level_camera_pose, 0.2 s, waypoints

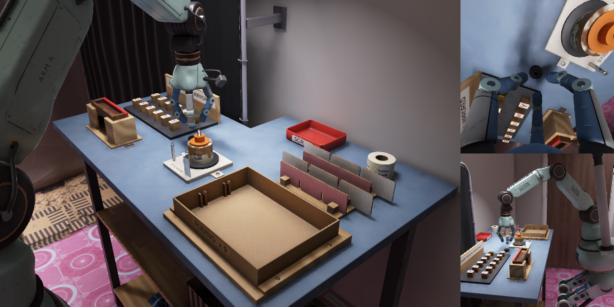R -109 410 962, 0 100 0, -86 0 -51, 36, tips 0 -26 146, 23 13 146, -22 13 146. Base. Camera 481, -1 47 88, 100 3 0
R473603491500600500414500449036t500500500i500500500m500500500 B500500500

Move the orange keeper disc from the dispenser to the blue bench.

R474595484500600500415500447037t500499500i499500500
